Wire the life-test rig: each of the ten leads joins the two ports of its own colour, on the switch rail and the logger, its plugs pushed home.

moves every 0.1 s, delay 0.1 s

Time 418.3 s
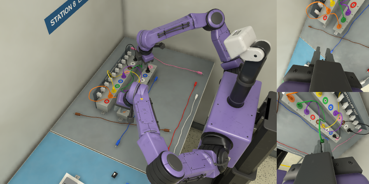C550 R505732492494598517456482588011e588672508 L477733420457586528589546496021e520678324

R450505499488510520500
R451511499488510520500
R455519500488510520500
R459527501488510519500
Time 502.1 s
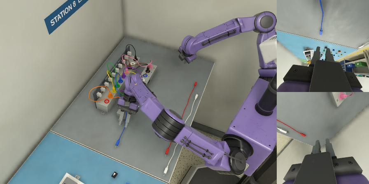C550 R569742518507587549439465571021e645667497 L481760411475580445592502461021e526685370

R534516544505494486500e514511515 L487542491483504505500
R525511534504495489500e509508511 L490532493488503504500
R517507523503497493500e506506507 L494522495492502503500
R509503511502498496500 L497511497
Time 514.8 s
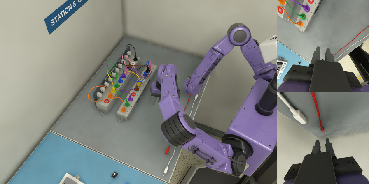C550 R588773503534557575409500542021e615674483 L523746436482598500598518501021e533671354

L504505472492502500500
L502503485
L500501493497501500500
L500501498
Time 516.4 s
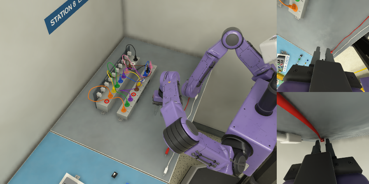C550 R589785508535557574409501542021e610682487 L524748424482598490598518496021e534670349

hold
hold
R500501501500500500479
hold
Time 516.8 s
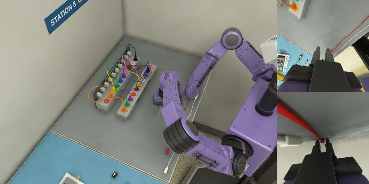C550 R589785508535557574409500542020e610682487 L524748424482598490598518496021e534670349

hold
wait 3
R500496499499501501500
R498490497498501502500
R494478493496503505500
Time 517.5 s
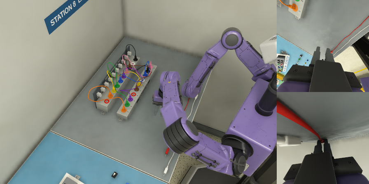C550 R589784508535557574410500543011e610682487 L524748424482598490598517496021e534670349

R490467489494505508500e524476503
R484457486492508512500e532472504
R479452485490509514500e536473505
R474452485489510516500e534477503
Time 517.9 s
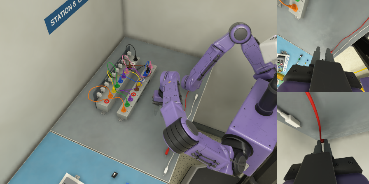C550 R584771504532568566414493550011e620673488 L524748424482598490598517496021e534670349

R469453485488510517500e529482502
R466457485488510517500e521487501
R462460485488510517500e514492501
R460464485488510517500e507496501
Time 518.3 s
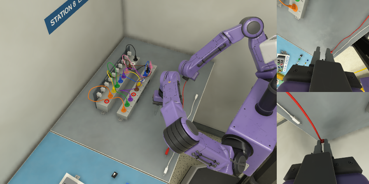C550 R574757499525581553421485560011e628668489 L524748424482598490598518496021e534670349

R457468486488510517500e502499500 L500500500
R455472486488510517500e497502500
R453475487488510517500e493505500
R452479487488510517500e490507501
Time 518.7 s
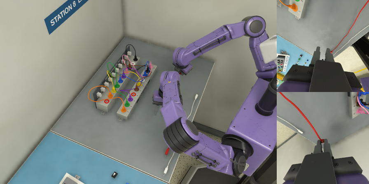C550 R557745493512592537435480573011e629667489 L524748424482598490598518496021e534670349

R451482488488510517500e488508501
R451486488488511517500e485510501
R450489488488511518500
R449494489489511518500
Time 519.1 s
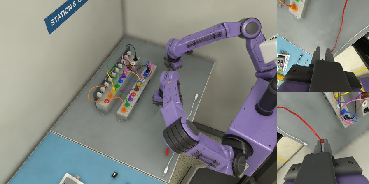C550 R541739489497597522449480583011e624671488 L524748424482598490598518496021e534670349

R449497489489510518500
R449501490489510518500
R449504490488510518500
R450509491488510518500
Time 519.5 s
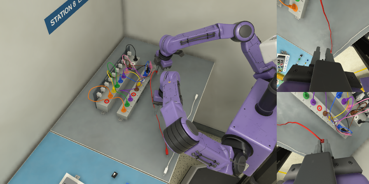C550 R523739485479597510464482591011e617675488 L524748424482598490598518496021e534670349

R451513491488510518500
R454519492488510518500e484521505
R456525492488510518500e485523506
R460532494489510517500e486524507
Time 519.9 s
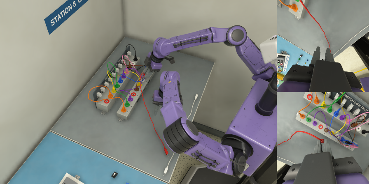C550 R507744482461592500478490597011e611682489 L524747424482598490598518496021e534670349

R465538495490509516500
R473541496491508513500
R480541497493506511500
R488534497
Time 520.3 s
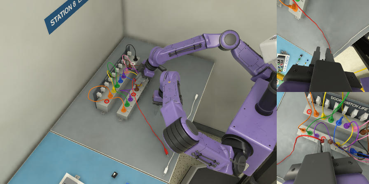C550 R497755481447585495488498599011e608688490 L524748424482598490598518496021e534670349

R494526498498502504500
R498515499
hold
hold
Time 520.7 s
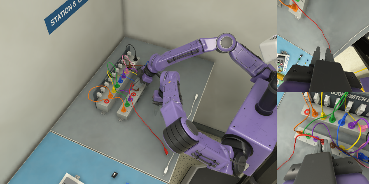C550 R494763481443582494490500600011e606693490 L524748424482598490598517496021e534670349

hold
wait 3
R501505500
R501511500
R501518500
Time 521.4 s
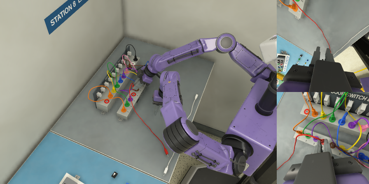C550 R495765481443582494490500600011e605693490 L524748424482598490598518496021e534670349

R500521500
R500520500
R500518500
R500517500
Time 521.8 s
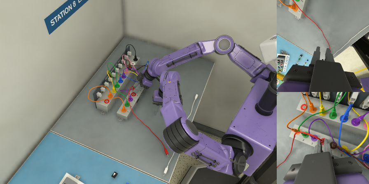C550 R495771481443582494490500600011e604695490 L524748424482598490598517496021e534670349

R501517500
R501518500
R501519500
R500519500
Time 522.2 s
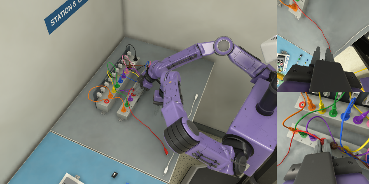C550 R495774481441581495491500600011e603697490 L525747424482598490598518496021e534670349

R500516500
R500510500e498506500
R500506500e499505501
R500502500e500502500
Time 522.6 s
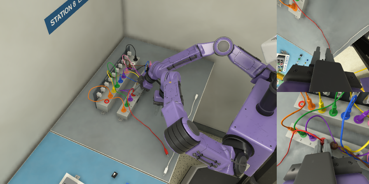C550 R495775481441581495491500600011e603698490 L525747424482598490598518496021e534670349

R501499500e500499500
R501498499e500498499
Re500498499
hold
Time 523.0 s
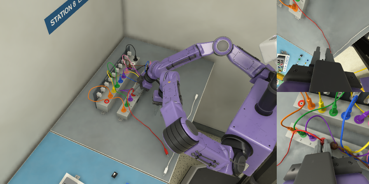C550 R494775481443582495490500600011e603697490 L524748424482598490598517496021e534670349

R501498499500500500500
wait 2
R501498500500500500510
hold
R501499500
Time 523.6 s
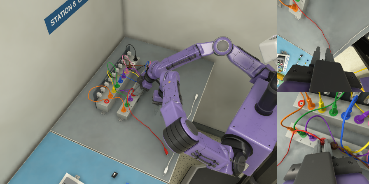C550 R494775481443582495491500600021e603697490 L524748424482598490598517496021e534670349

hold
hold
hold
hold
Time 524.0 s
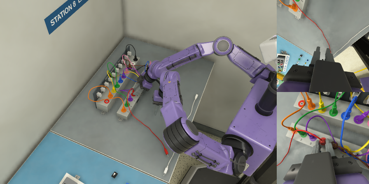C550 R495774481443582495491500600021e603697490 L524748424482598490598517496021e534670349

R501494500 L502500497499499500500
R502486501 L503501494496498499500
R505472502501499499500 L505503489492496497500
R509461504502498497500 L507505484488494496500
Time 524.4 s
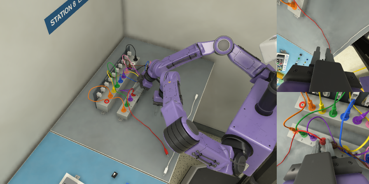C550 R495771481443582495490500600021e605695490 L525748422484598485599516497021e535669350

R516449508504497494500e517477505 L510509479485492494500
R522444512506496492500 L511512476482491494500
R530443515507494490500 L512515476481490493500
R536447520508493489500 L511517476480490493500
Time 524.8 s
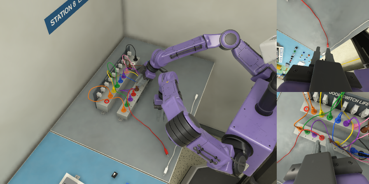C550 R500755484449586497487495599021e609689492 L528751416491595468599510503021e536668354

R543454525508493488500 L510520477480490493500e498505527
R549461529508493487500 L509521478480490493500e496509528
R554468532508492487500 L509523479480490493500
R557475534508492487500e536485514 L507524480480490493500
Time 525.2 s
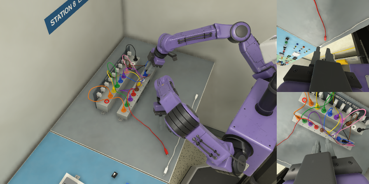C550 R515739492460592502477488597021e619679494 L531758408504585447599504514021e536669363

R559481536509492487500e537488514 L507525481480490493500
R561486537509493486500e537490513 L506526483481490494500
R562491538509493486500e538492512 L505526484483491494500
R562494538509493486500 L503524486485492495500
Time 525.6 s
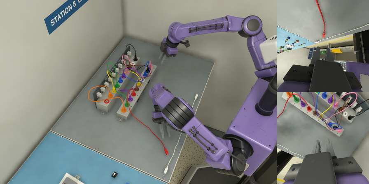C550 R535733504474596508467483593021e632675499 L534766401518569430597500525021e534675374

R563497539509492487500 L502519489489494496500
R563499539509492486500 L502513493492496497500
R564501539509493486500e539501510 L501507496
R562502538509493486500e538504510
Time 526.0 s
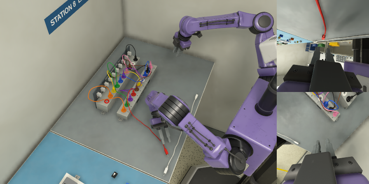C550 R556731517487598517455479587021e646673503 L535773398527558423595499532021e532682381

R558502536508494488500
R550503532507494489500
R538503524505496491500
R526502516504497494500
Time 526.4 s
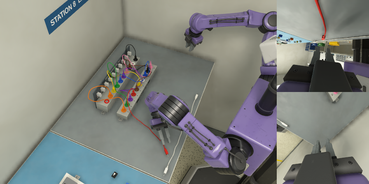C550 R575732529498597525446478581021e658674506 L535773398527557423595499532021e532682382

R514501509
R506501504501499498500
hold
hold
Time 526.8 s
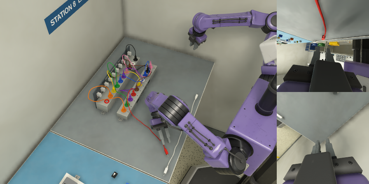C550 R580732532501596528443478579021e662675506 L535773397527557423595499532021e532682382

hold
L501505498
L501510496
L502519492500501501500
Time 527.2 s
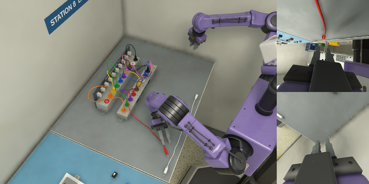C550 R580732532502596528443478580021e662675506 L535774397527557423595499532021e532683382

L502524490
L502525489e490514499
L501521491
L500515493
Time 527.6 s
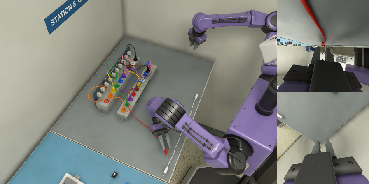C550 R580732532502596528443478580021e662675506 L535782394526558422595500531021e530686382

L500510496
hold
hold
hold
L500501499500500500479
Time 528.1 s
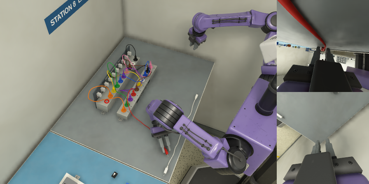C550 R580732532502596528443478580021e662675506 L535785393525558422595500531021e528689382

hold
hold
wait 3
L499496501501500501500
L498489503502499501500
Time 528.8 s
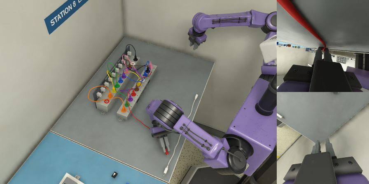C550 R580733532502596528443478580021e662675506 L535785393525558422595500531011e528689382

L495476508505498503500
L492465512508497505500e509473481
L487454518512496508500e512466474
L483448521514495510500e515465470
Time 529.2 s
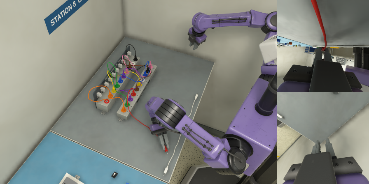C550 R580733532502596528443478580021e662675506 L533776396525564427594502534011e531680376

L479446525516495511500e517467471
L476447527516494511500e516472473
L472450530517494512500
L468452532517494512500
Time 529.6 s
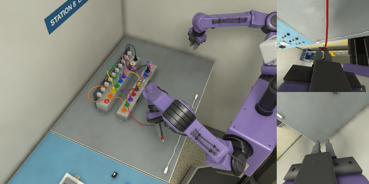C550 R580732532502596528443478580021e662675506 L527761403520577440592507539011e535672369

L465456533518494512500
L462459535518494512500
L460464536519494513500e501498494
L458468538519494513500e498502498
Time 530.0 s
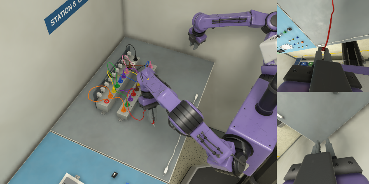C550 R580732532502596528443478580021e662675506 L516745414512590459587510548011e539667364

L456474538519494513500e495505501
L454478539519494513500e495506506
L453483540519494513500e493508508
L452488540519494514500e492510510
